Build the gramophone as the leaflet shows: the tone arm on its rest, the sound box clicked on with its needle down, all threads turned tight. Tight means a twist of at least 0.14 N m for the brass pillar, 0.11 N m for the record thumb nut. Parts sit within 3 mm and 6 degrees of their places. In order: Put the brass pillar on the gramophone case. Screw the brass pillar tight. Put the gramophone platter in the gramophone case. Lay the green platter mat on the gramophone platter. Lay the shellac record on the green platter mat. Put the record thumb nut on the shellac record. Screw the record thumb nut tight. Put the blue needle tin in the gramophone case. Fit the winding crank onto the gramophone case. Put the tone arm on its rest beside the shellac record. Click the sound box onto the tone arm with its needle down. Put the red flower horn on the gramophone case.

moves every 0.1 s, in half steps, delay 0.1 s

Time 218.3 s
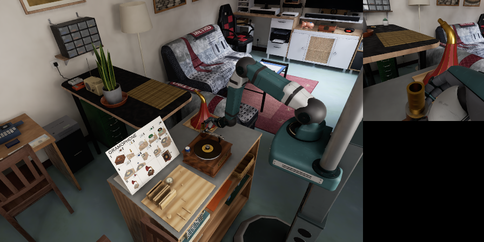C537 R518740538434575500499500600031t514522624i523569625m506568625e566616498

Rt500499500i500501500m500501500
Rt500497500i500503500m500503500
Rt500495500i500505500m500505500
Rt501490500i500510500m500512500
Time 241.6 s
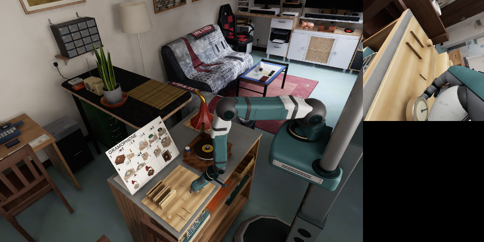C537 R498771443484592535410500457027t515517624i515573625m506545564e535633440

Rm500500501
R500498500t502509499i501492499m500500501
R500488500t502517497i502484496
R500474502498502500500t502526494i503475493
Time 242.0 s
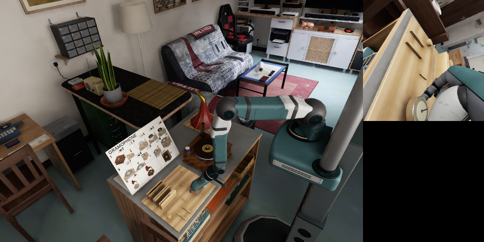C537 R498771443484592535410501457027t515517624i515573625m506544565e535633440

R504464506496508500500t502527493i503473492m500500499
R509458511492514501500m500500498
R516450521484524503500
R523442530478534504500m500500498
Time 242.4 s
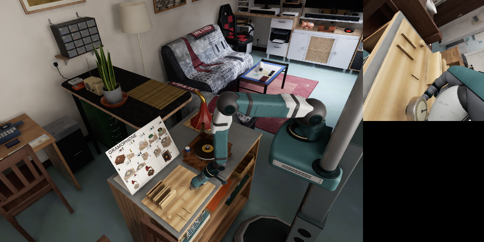C537 R499764444485593532408499462025t515519624i514572625m506545565e536626441

R529432540472542504500
R532426544470546504500
R534422545468548505500
R534424545468548507500
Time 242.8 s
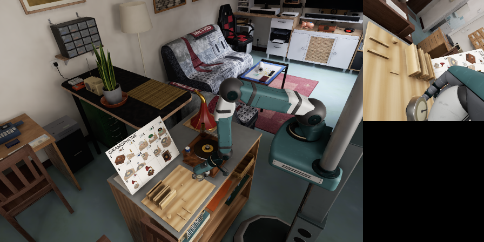C537 R505751450489598518401491490025t516519624i514572625m506545563e540613447

R534432545468548507500
R534444545468548507500
R536460545469550509500
R536476545471550510500
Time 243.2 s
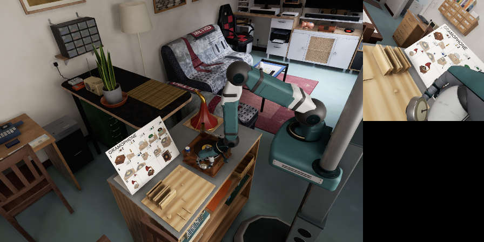C537 R512737458487599499405488528025t516519624i514572625m506545563e547600454

R538490545471548510500
R538498545471548510500t501526493m500501500
R538502545471550512500
R538502543471550514500
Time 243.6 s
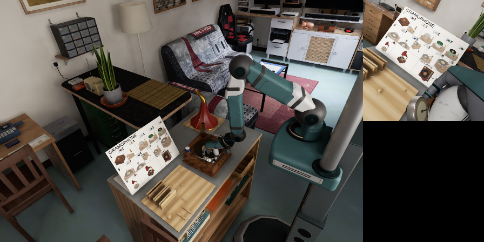C537 R519733466476596483421491561025t516519624i514572625m506545563e551598462

R539502541471548514500
R539502541471548514500
R541504541471548516500
R541504541471548518500
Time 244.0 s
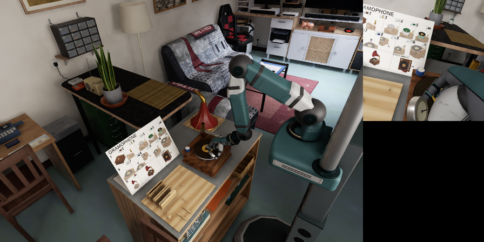C537 R526733474459588475448501586025t515519624i514573625m506545563e552601470

R539504541473548518500
R539504539473548518500t500526493
R539504539473548518500
R539504537474546520500
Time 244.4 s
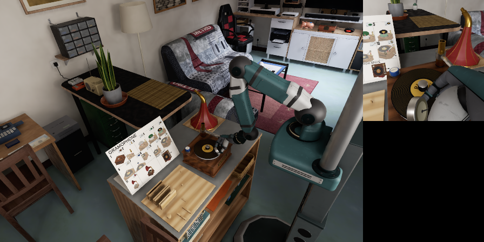C537 R533734482439575476480515597025t515519624i514573625m506545563e554607479

R541504537474546522500
R541506537474546522500
R539508537474546522500
R539510535476546524500
